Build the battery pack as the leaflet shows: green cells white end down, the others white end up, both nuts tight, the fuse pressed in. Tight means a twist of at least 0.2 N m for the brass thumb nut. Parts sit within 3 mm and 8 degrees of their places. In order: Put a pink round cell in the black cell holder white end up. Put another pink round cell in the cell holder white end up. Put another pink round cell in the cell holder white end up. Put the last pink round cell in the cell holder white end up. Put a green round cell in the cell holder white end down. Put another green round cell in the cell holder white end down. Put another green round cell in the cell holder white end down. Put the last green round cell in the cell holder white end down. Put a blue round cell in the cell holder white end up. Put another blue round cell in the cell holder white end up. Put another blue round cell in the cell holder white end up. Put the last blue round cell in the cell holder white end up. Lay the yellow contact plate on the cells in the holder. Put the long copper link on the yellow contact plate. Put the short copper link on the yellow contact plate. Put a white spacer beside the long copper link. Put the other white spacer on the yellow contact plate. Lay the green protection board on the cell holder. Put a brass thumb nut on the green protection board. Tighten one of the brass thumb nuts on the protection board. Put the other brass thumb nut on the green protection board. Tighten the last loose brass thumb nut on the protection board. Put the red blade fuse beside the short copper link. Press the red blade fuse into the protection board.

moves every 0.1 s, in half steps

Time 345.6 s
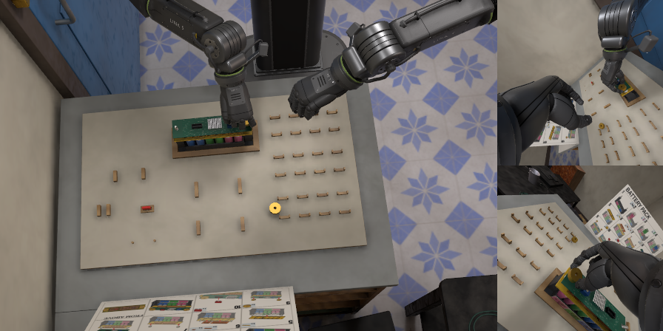C571 R479810387500600500520500402003t502529604i525550606m506538558r492535552l482533547e418775461 L510769375488598487596515523013t512479605i513443605m506463562r492466555l482468550e603728420

Rt510506498i494491496
Rt510507498
Rt511507498i493491496
Rt511509497i494490496
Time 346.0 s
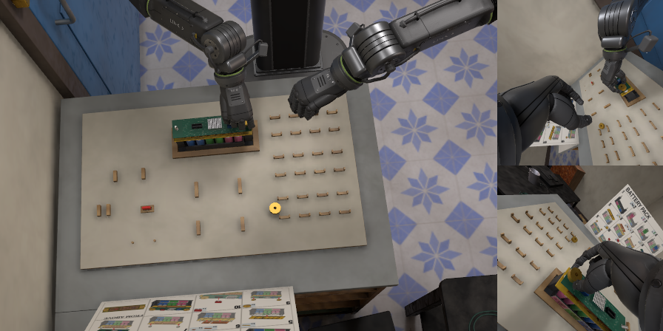C571 R478811387500600500520500402008t507525605i520553606m506538558r492535552l482533547e418775461 L510769375488598487596515523013t512479605i513443605m506463562r492466555l482468550e603728420

Rt511510497i494489496
hold
Rt508512496i498488496
Rt503498500i498502500
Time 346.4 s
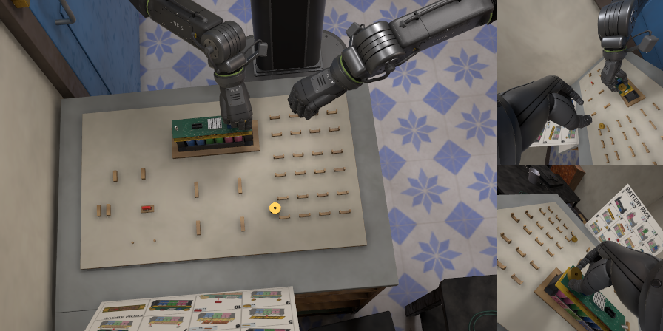C571 R478811387500600500520500402011t514523605i514554606m506538558r492535552l482533547e418775461 L510769375488598487596515523013t512479605i513443605m506463562r492466555l482468550e603728420

Rt502496500i498505500
Rt500496500
Rt495497500i504502500
Rt489501500i511499500
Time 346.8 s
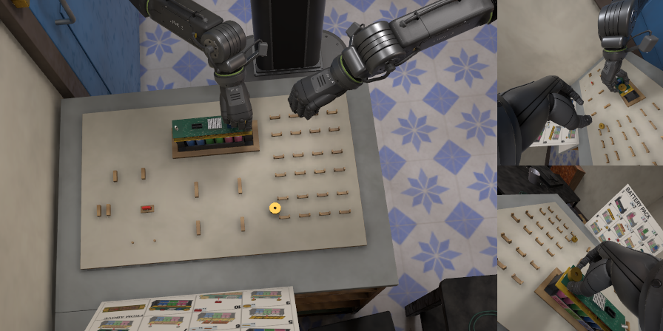C571 R478811387500600500520500402017t512518605i515559606m506538558r492535552l482533547e418775461 L510769375488598487596515523013t512479605i513443605m506463562r492466555l482468550e603728420

Rt485505500i514495500
Rt488507500i511493500
Rt496509499i504492499
Rt504511499i497489498
